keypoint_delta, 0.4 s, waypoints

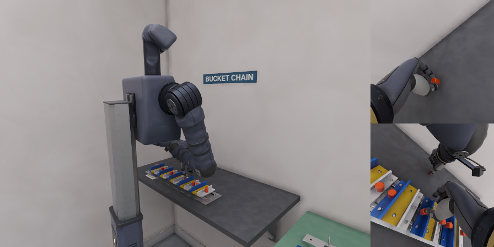R 4 544 1241, 0 100 3, 75 -2 67, 13, tips 15 29 124, 15 70 126, 6 43 74, -10 40 66, -22 39 59. L 124 590 1396, 2 100 2, -74 3 -67, 4, tips 15 -33 124, 16 -61 125, 7 -44 64, -10 -41 57, -21 -40 52. Base. Camera 617, 0 18 98, 100 2 0

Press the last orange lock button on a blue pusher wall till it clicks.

R502516497495501491512500506t500489502i500500500m500501500r500500500l501500500 L502501504504500502497500496t501486495i502513495m500499498r500498498l500499499 B500500500
